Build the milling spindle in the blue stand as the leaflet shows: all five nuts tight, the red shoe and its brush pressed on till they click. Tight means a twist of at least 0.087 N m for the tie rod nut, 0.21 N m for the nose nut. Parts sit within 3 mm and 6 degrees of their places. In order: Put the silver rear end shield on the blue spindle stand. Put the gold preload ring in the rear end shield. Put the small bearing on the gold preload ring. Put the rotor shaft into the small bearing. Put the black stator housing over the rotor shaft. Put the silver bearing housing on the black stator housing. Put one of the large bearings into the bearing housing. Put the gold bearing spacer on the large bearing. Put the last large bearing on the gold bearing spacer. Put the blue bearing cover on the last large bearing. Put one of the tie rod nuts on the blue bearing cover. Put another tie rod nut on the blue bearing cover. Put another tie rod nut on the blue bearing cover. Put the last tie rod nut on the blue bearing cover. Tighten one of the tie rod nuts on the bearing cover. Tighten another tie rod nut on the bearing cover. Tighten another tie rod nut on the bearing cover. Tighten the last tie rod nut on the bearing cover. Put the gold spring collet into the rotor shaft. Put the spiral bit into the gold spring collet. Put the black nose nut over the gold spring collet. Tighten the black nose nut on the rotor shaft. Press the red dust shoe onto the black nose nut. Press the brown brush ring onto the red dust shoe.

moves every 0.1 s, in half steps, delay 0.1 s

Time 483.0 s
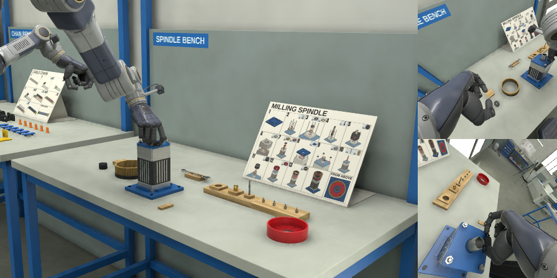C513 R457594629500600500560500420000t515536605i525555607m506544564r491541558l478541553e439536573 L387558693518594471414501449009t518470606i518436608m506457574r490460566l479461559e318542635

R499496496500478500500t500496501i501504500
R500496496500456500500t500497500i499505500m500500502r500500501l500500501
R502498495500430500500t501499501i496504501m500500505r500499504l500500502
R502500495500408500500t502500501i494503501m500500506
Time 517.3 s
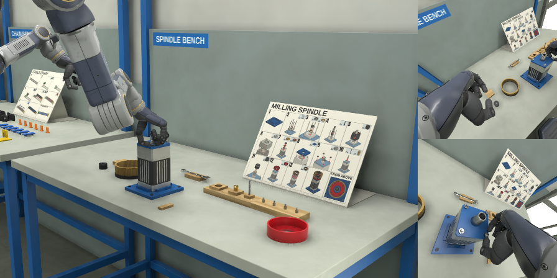C513 R458594628499600499587501549006t518532606i518562608m506543573r490540565l478539559e443551539 L386558693518594471414501449009t518470606i518436608m506457574r490460566l479461559e318542635

hold
R499500498502498499500
hold
hold
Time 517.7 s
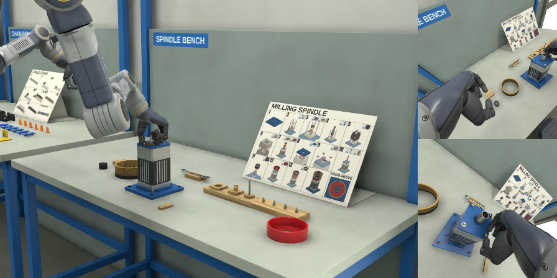C513 R458594628500600500579500562006t518532606i518562608m506543574r490540566l478539559e442552533 L386558693518594471414501449009t518470606i518436608m506457574r490460566l479461559e318542635

hold
hold
R500500496
R500502496
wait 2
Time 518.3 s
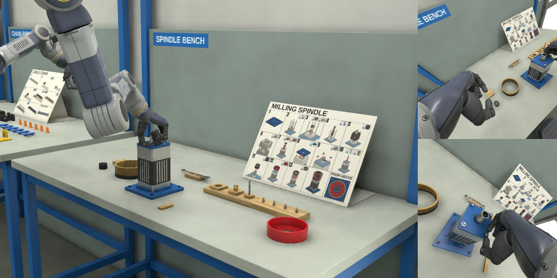C513 R458594628500600500579500562006t518532606i518562608m506543574r490540566l478539559e442552533 L386558693518594471414501449009t518470606i518436608m506457574r490460566l479461559e318542635

hold
R501500497t500505500i500495500
R501502497
R499502498
Rt500501500i501495500
